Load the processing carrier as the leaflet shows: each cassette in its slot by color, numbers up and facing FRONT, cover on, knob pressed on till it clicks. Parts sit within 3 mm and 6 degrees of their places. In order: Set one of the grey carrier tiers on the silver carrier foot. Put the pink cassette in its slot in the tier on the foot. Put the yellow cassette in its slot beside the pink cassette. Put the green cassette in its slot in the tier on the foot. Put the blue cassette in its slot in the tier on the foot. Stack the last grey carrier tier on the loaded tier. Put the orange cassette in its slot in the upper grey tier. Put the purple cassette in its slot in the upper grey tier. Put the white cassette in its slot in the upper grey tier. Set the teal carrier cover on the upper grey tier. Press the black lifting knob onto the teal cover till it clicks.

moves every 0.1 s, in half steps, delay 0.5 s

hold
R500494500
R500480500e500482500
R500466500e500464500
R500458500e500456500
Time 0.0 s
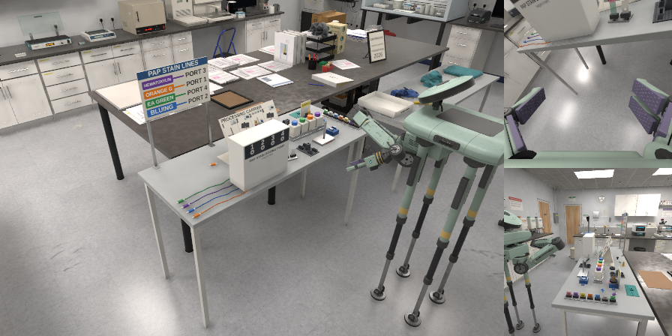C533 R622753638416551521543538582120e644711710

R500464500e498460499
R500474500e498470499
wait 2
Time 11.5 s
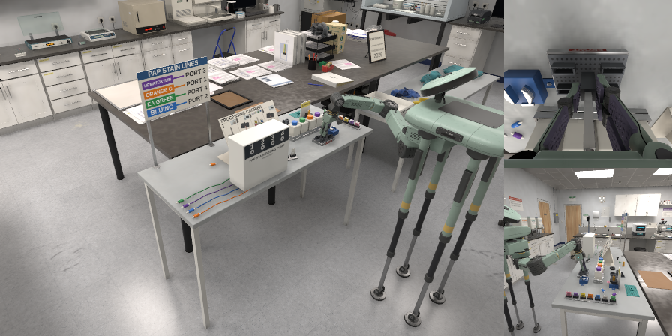C533 R612763758483597518424499435022e708727765

hold
hold
R508494490
R524482470500498500500e520486497
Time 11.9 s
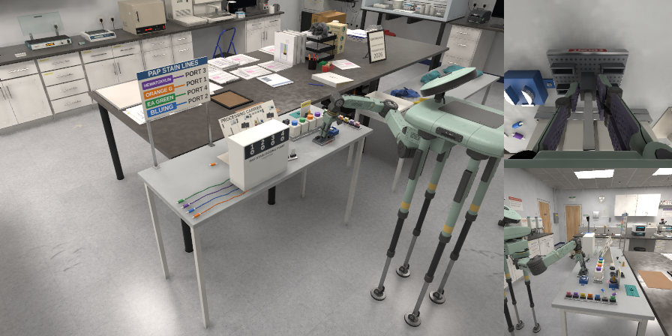C533 R612763758483597518424499435030e708727765

R537466457e528476496
R542450451
R546448467502500501500
R558454495507502504500
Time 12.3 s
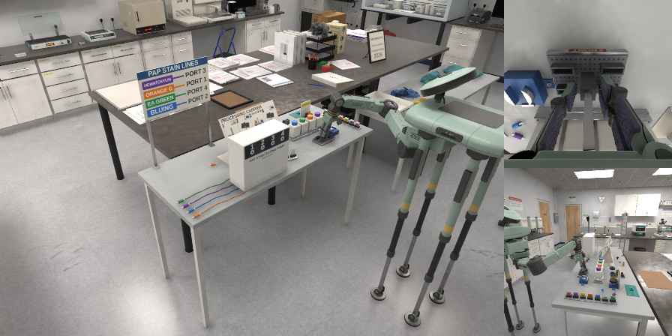C533 R612763758483597518424499435036e708727765

R568470529510502508500
R573490557510502506500e589514494
R572504574507502503500e597504484
R571508578504502501500e595496476
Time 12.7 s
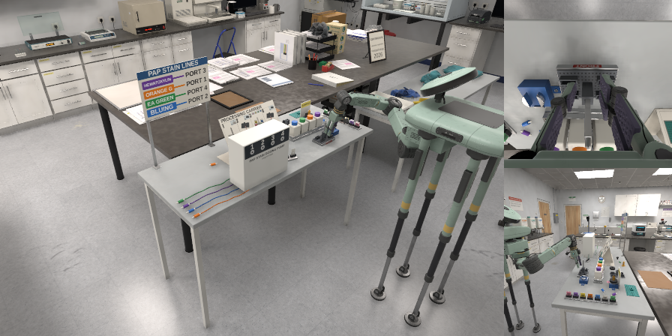C533 R620755749482597519424499435036e713723764

R571510578504500499500e581504477
R571512576501500496500
R572514574496500493500
R575514575493500487500
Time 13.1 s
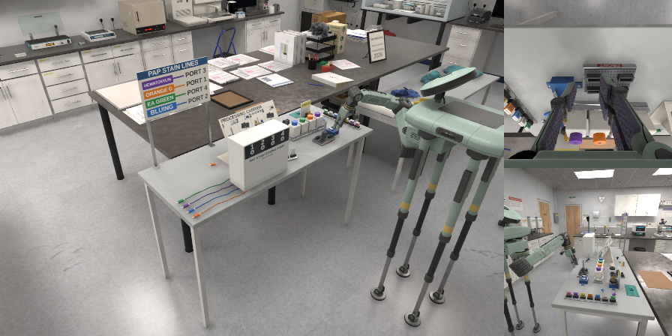C533 R634750757478594526424500435036e728723763

R574510573488498484500e533490482
R575508575483498481500e524468480
R571504576480500484500e508476490
R565508577478500485500e495476495
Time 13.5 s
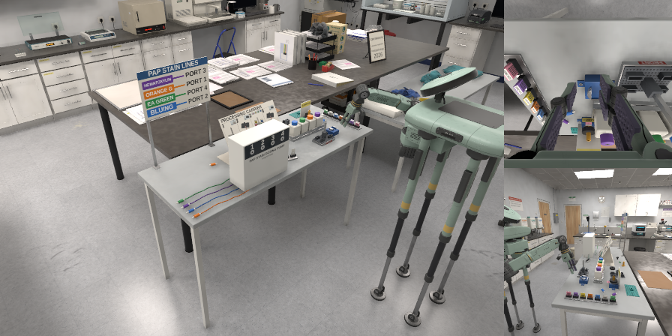C533 R650752773479594527423501436036e746725759

R555516567480500486500e489474496
R538520549483502490500e482486504
R521520528488502493500
R507514513
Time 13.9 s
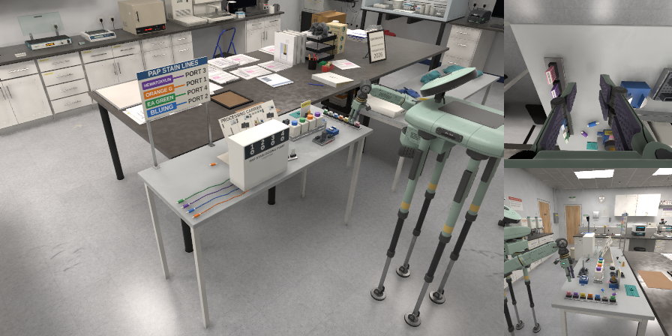C533 R666754789490598516425503434036e753725755

R503506503500500498500
hold
R500500500
hold
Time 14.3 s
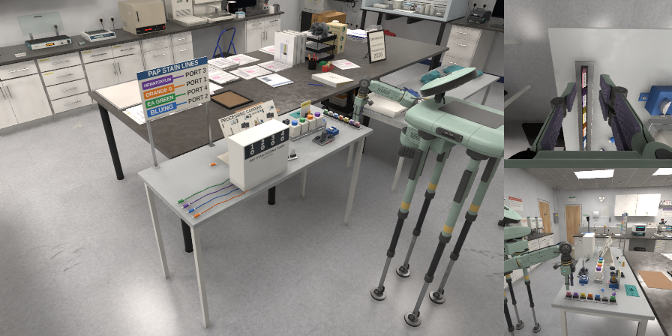C533 R676758802498600501424500435036e751721755

hold
R501518498500500500480
R503536497
R503542497
R501536498
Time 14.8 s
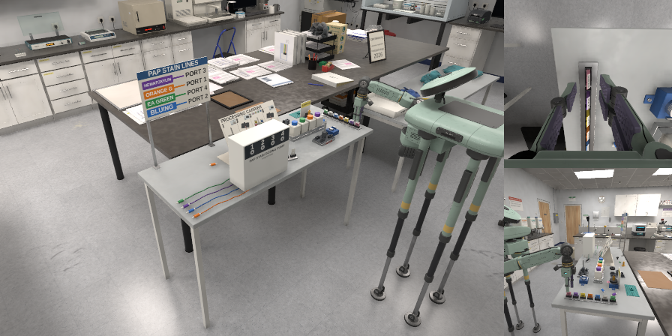C533 R676759803500600500424500435036e750722756

R500520500
hold
hold
hold
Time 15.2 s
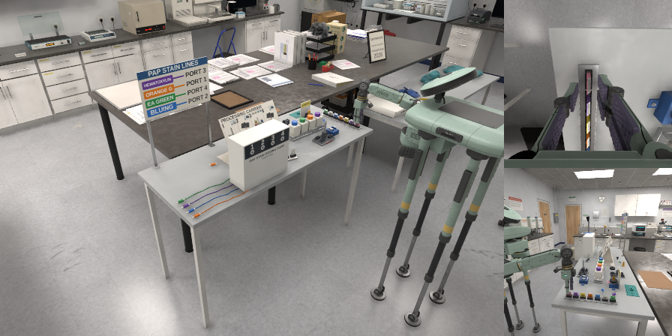C533 R677764803500600500424500435026e751724756

R500500500500500500484
hold
hold
hold
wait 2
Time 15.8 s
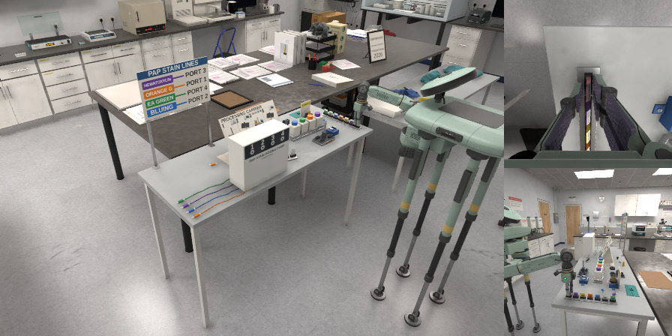C533 R677768803500600500424500435016e752727756

R500490500e498490499
R500476500e495480497
R500456500e493474496
R500436500e490468494
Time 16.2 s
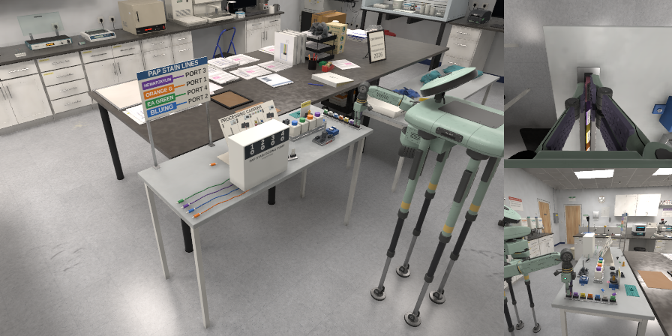C533 R677768803500600500424500435006e752727757

R491430498504492501500
R478440495513478503500
R462456488517468504500
R446468482517466504500
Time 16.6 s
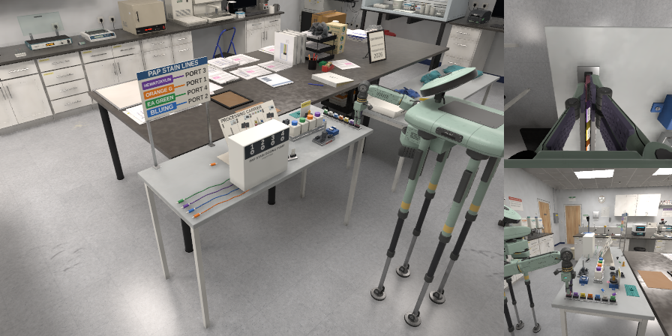C533 R677765803500600500424500435006e752725756

R436474474517464504500e480484503
R433480468517464502500
R432484462515464501500
R433488458513464501500
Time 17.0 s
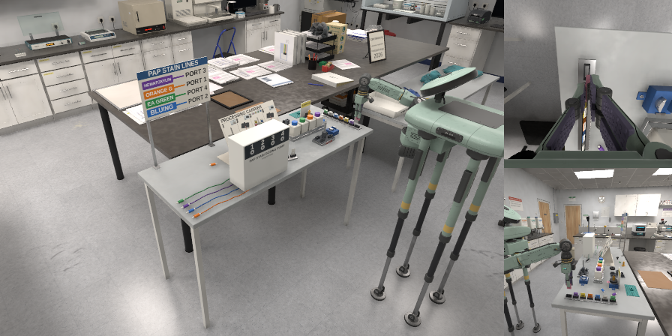C533 R675752802498600504429502429006e750719755

R437488451512462499500e475490506
R442490446510462498500e474488504
R445490441507462496500e470490505
R451492437505462495500e469496507
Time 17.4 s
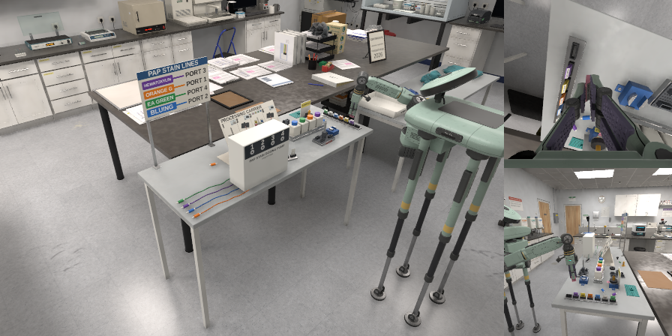C533 R662746797493598516450511414006e746716756

R452492433503460495500e466492506
R456494432501462494500e464492506
R455494430498462492500e456492506
R451494429496462493500e448494506
